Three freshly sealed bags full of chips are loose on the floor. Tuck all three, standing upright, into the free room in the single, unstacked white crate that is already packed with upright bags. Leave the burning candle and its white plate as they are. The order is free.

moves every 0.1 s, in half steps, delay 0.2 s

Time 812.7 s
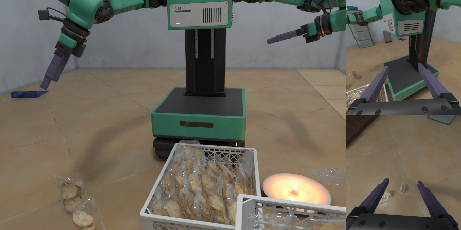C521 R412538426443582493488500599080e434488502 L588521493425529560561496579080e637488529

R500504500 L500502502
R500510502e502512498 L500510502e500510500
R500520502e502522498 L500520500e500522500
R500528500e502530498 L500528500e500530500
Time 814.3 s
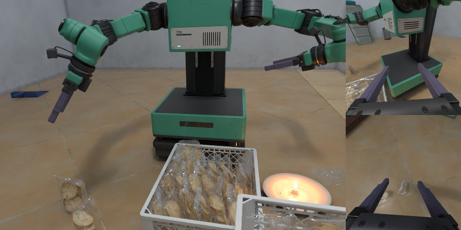C521 R412563426443582492487500599080e434510502 L588546493425529560561496579080e637510529

R500538500e502540498 L500538502e500538500
R500536502e502538498 L500536502e500536500
R500532502e500534498 L500530500e500534500
R500536502e500536498 L500534500e500536500
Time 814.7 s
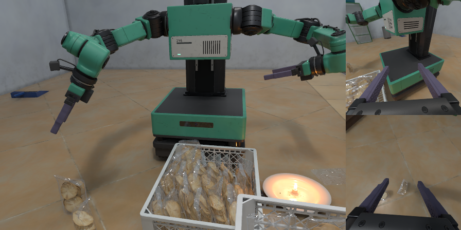C521 R412571426443582492487500599080e434519502 L588555493425529560561496579080e637519529

R500538500e502538498 L500538500e500536500
R500532500e502534498 L500534500e500534500
R500528502e500532498 L500530502e500530500
R500530502e500532498 L500532502e502532500
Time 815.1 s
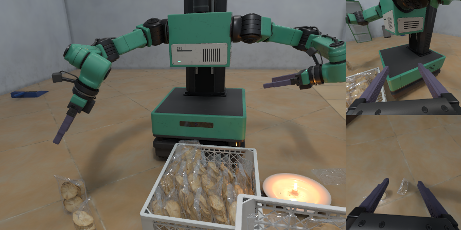C521 R412579426443582492487500599080e434527502 L588562493425529560561496579080e637526529

R500536500e500538498 L500536500e500538500
R498540500e502540498 L500538500e500540500
R500536500e502536498 L500534502e500536500
R500530502e500534498 L500532502e500534500
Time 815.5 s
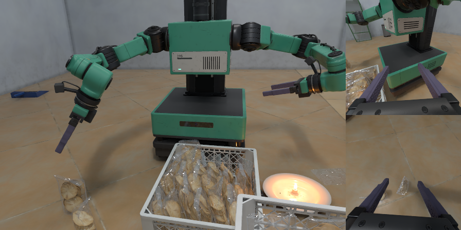C521 R412586426443582492487500599080e434534502 L588570493425529560561496579080e637534529

R500530502e500536498 L498532500e500534500
R500534500e500536498 L498534500e500534500
R500536500e502536498 L500534500e500536500
R500532500e500534498 L500532500e500534500
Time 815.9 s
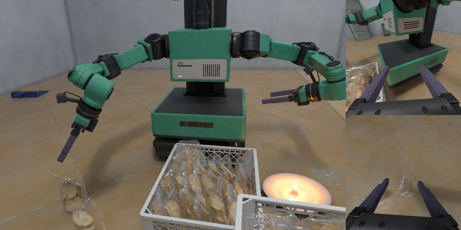C521 R412594426443582492487500599080e434542502 L588577493425529560561496579080e637542529

R500534502e500536498 L500534500e500536500
R500532502e500536498 L500534502e500536502
R500526500e500534498 L500526502e500534502
R500516500e500526498 L500516500e500528502
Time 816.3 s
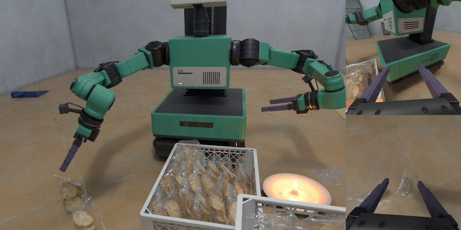C521 R412602426443582493487500599080e434550502 L588585493425529560561496579080e637550529

R500508500 L500508500
hold
hold
R500500502
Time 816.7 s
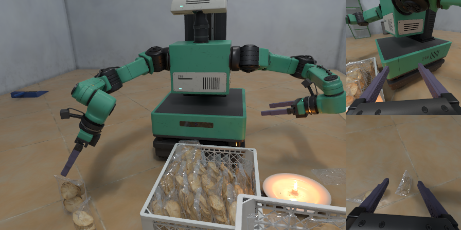C521 R412605426443582492487501599080e434555502 L588588493425529560561496579080e637555529

hold
hold
R496516500
R490538500
R486558498
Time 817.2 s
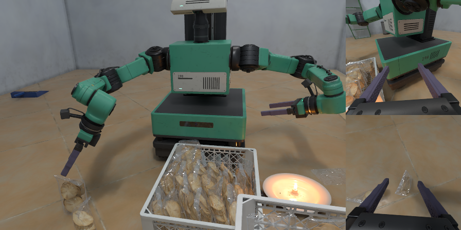C521 R412605426443582492487501599080e434555502 L588588493425529560561496579080e637555529

R482570497502502500500
R484564497
R490546500
R494524500
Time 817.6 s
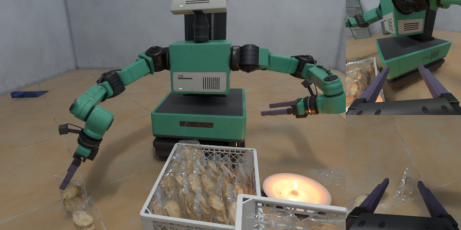C521 R409618426443582494489499599080e436558501 L588589493425529560561496579080e637555529

hold
R500500500
R500498500498500500460
R500498500498500500460
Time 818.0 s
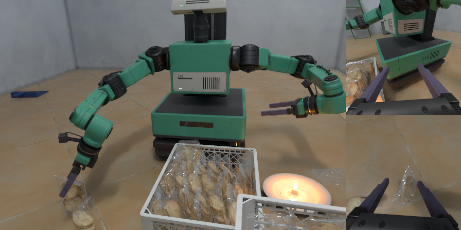C521 R408623426443582494488499599080e437560500 L588589493425529560561496579080e637555529

R500498500500500500460
R500500500500500500460
R500500500500498500490
R500498500500500500490
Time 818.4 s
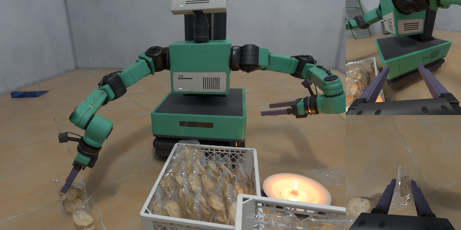C521 R408623426443582494488500599030e437561501 L588589493425529560561496579080e637555529

R500498500500500498490
R500498500500500498490
R500500502500500500490
R502500500500500500490
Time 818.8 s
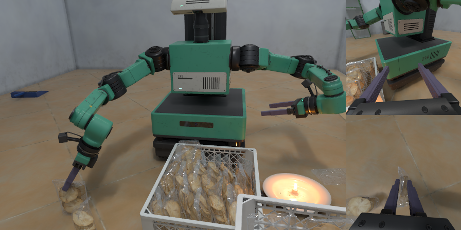C521 R407623426443582493488500599020e437560501 L588589493425529560561496579080e637555529

R500500500500500500490
R500498500500500500494
R500498502500500500494
R500498500500500500494
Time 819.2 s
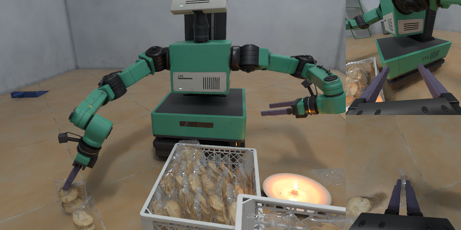C521 R408623426443582494488499599013e437560500 L588589493425529560561496579080e637555529

hold
hold
hold
hold
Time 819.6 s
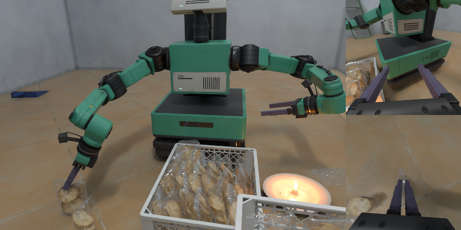C521 R408623426443582494488499599007e437560500 L588589493425529560561496579080e637555529

hold
hold
hold
hold
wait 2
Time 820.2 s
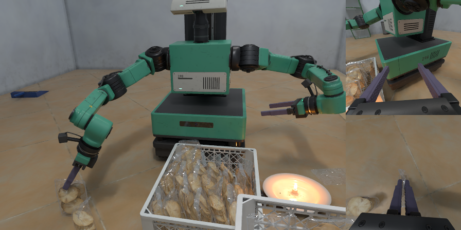C521 R408623426443582494488499599007e437560500 L588589493425529560561496579080e637555529

hold
hold
hold
hold
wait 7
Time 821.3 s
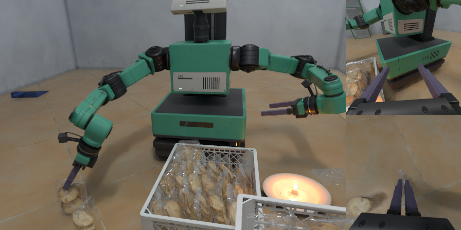C521 R408623426443582494488499599007e437560500 L588589493425529560561496579080e637555529

hold
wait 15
R500488500
R500472500
R500454500
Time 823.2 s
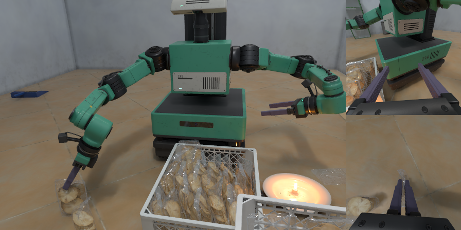C521 R408623426443582494488499599007e437560500 L588589493425529560561496579080e637555529

R500444502
R498444500
R500454500
R500472500
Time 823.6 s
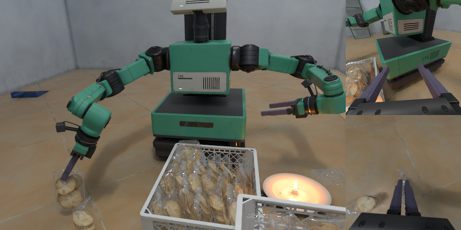C521 R408613426443582493488500599007e435557501 L588589493425529560561496579080e637555529

R500488502
hold
R500498500
hold
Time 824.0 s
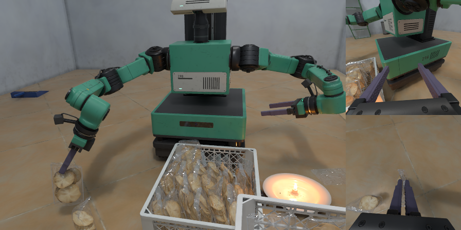C521 R408608426443582494488499599007e434555501 L588589493425529560561496579080e637555529

hold
hold
hold
hold
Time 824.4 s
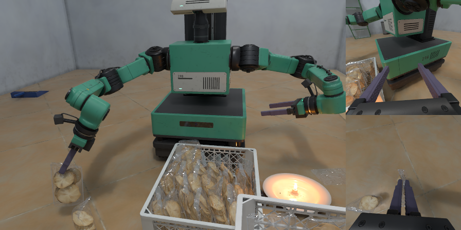C521 R408608426443582494488499599007e435555501 L588589493425529560561496579080e637555529

R516492503500490500500
R532482503500480500500
R544476501500472500500
R554472502502466500500
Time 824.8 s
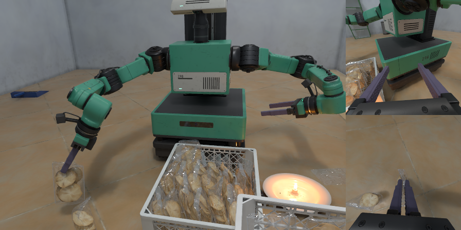C521 R409608426444582492485499599007e434555502 L588589493425529560561496579080e637555529

R560470504502464500500
R562470504502464500500
R560470502502464500500
R560468502502462500500
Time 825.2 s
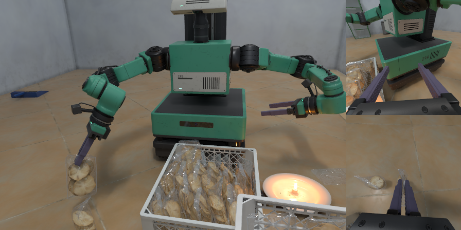C521 R422601426447582477459499591007e429554507 L588589493425529560561496579080e637555529

R562468502502462500500
R562470502502464500500
R562470504502464500500
R562468504502464500500
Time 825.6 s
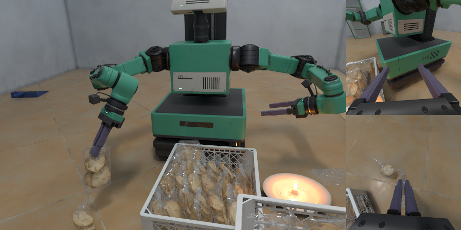C521 R435595427455582464435497576007e427553510 L588589493425529560561496579080e637555529

R562468504502464500500
R562470504502462500500
R562470504502462500500
R562468506502464500500
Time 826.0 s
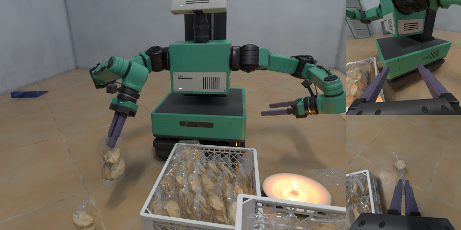C521 R447589428464582456419496558007e426551511 L588589493425529560561496579080e637555529

R564468506502464500500
R564470506502462500500
R564470504502462500500
R564470506500464500500
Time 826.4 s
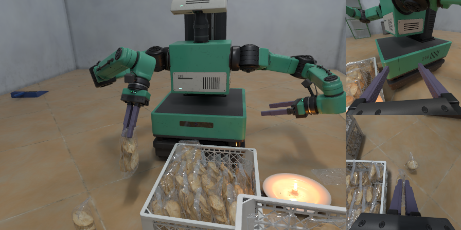C521 R461582429477583449406494533007e427550510 L588589493425529560561496579080e637555529

R564472506500464500500
R562476506500462502500
R562482508500462502500
R564488508500464500500
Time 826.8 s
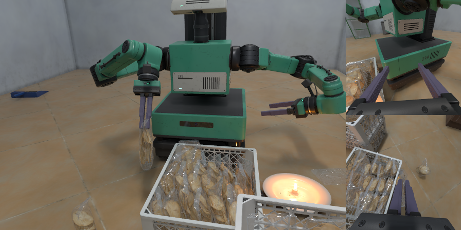C521 R475576430492583445400494506007e428549507 L588589493425529560561496579080e637555529

R564494508502464500500
R562496510502462502500
R562498512500462500500
R562498514500464500500
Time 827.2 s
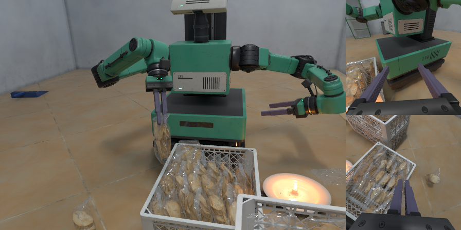C521 R491574432507584446404492474007e431549504 L588589493425529560561496579080e637555529

R559500518500464500500
R559498520498462502500
R557500522500462502500
R557498526500464500500
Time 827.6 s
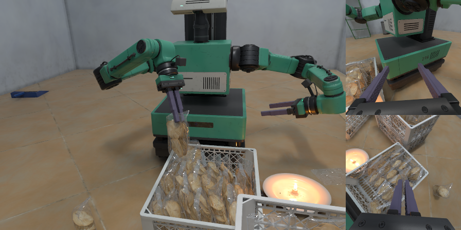C521 R504574435521584450415491449007e434550501 L588589493425529560561496579080e637555529

R553498532500464500500
R551500540500462500500
R546500550498462500500
R544500557498464500500
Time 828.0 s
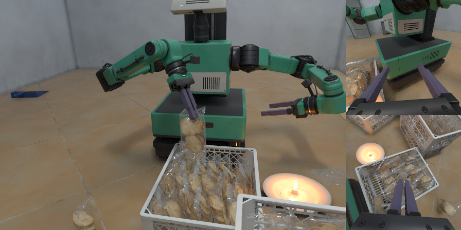C521 R516574441533584457432490427007e437551498 L588589493425529560561496579080e637555529

R542498563500464502500
R542498565500462502500
R540500567500462500500
R538500569500462500500
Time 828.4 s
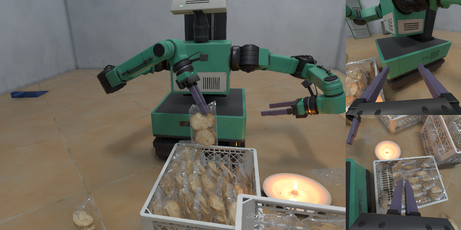C521 R526574454543584467455488411007e438553497 L588589493425529560561496579080e637555529

R536500571500464500500
R532500567500468500500
R526500555500474500500
R519500541500480500500
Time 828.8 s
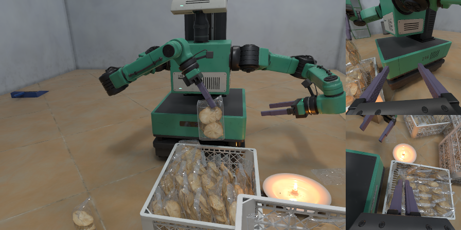C521 R533574467549584478478488403007e440554496 L588589493425529560561496579080e637555529

R509500524500488500500
hold
hold
hold
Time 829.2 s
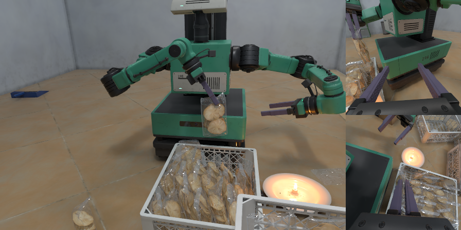C521 R537575476552584485493487401007e442555494 L588589493425529560561496579080e637555529

hold
hold
hold
hold
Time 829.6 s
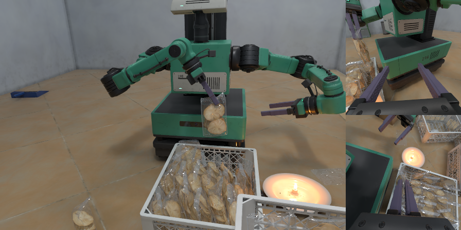C521 R537575476552584486493487401007e442555494 L588589493425529560561496579080e637555529

hold
hold
hold
hold
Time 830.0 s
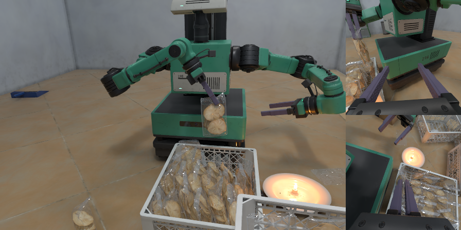C521 R537575476552584486493487401007e442555494 L588589493425529560561496579080e637555529

hold
hold
hold
hold
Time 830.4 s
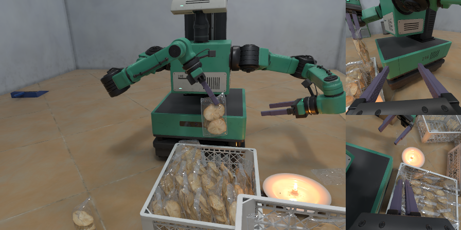C521 R537575476552584486493487401007e442555494 L588589493425529560561496579080e637555529

hold
hold
hold
hold
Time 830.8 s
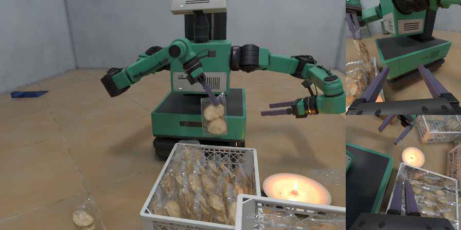C521 R537575476552584486493487401007e442555494 L588589493425529560561496579080e637555529

hold
hold
hold
hold
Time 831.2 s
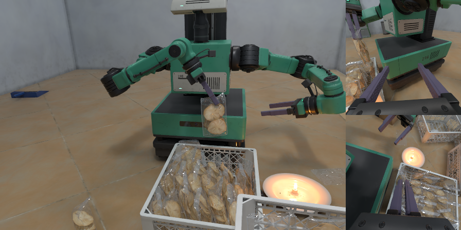C521 R537575476552584486493487401007e442555494 L588589493425529560561496579080e637555529

hold
hold
hold
hold
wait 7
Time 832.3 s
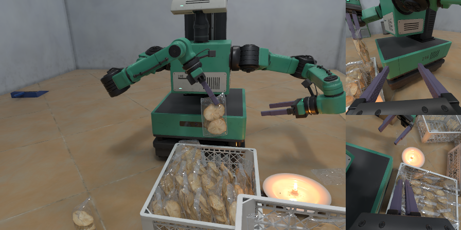C521 R537575476552584486493487401007e442555494 L588589493425529560561496579080e637555529

hold
hold
hold
hold
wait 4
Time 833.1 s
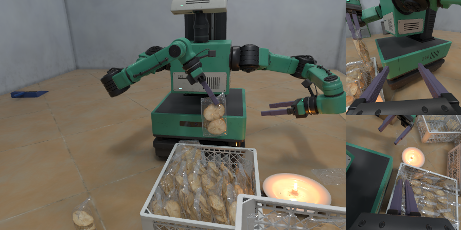C521 R537575476552584486493487401007e442555494 L588589493425529560561496579080e637555529

hold
hold
hold
hold
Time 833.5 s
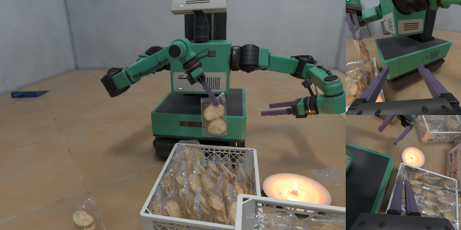C521 R537575476552584486493487401007e442555494 L588589493425529560561496579080e637555529

hold
hold
hold
hold
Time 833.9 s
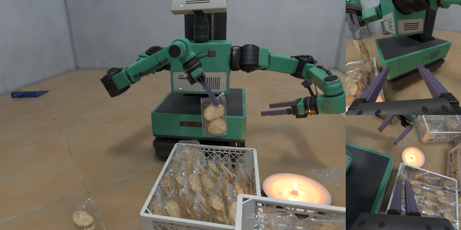C521 R537575476552584486493487401007e442555494 L588589493425529560561496579080e637555529

hold
hold
hold
hold
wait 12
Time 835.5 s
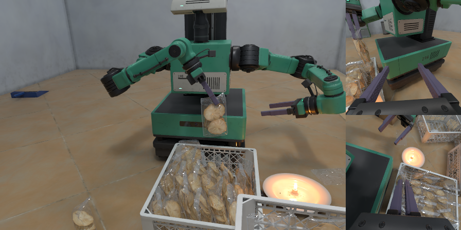C521 R537575476552584486493487401007e442555494 L588589493425529560561496579080e637555529

hold
hold
hold
hold
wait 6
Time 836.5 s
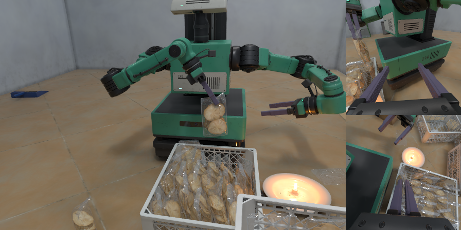C521 R537575476552584486493487401007e442555494 L588589493425529560561496579080e637555529

hold
hold
hold
hold
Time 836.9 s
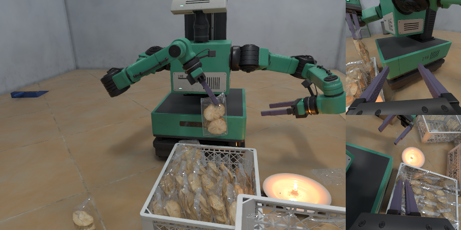C521 R537575476552584486493487401007e442555494 L588589493425529560561496579080e637555529

hold
hold
hold
hold
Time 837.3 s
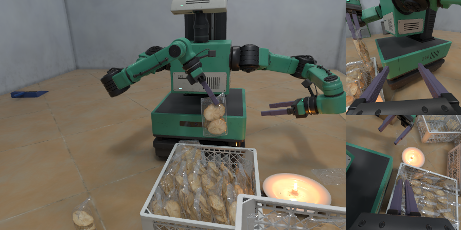C521 R537575476552584486493487401007e442555494 L588589493425529560561496579080e637555529

hold
hold
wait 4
R502506498496508504500
R504516494494514508500
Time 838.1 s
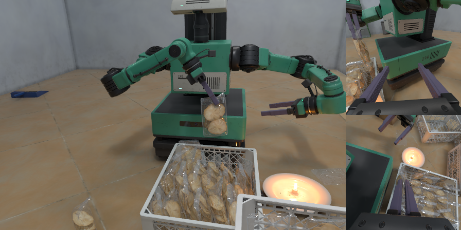C521 R537575476552584486493487401007e442555494 L588589493425529560561496579080e637555529

R502532496494512508500
R500546496496508504500
R498548494498504502500
R496544490
